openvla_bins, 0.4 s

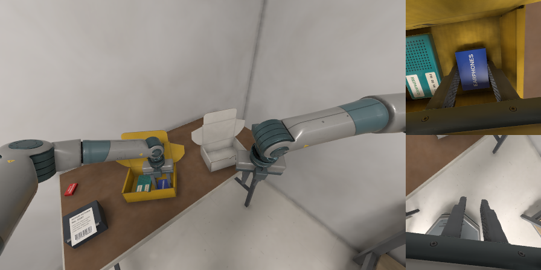R 167 164 565, 4 60 80, 99 8 -11, 28. L -199 255 791, 0 79 61, 99 -8 11, 54. Base. Camera 703, 0 -79 -61

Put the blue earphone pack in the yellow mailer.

128 128 128 128 128 128 56 128 129 128 128 128 128 142 128 128 128
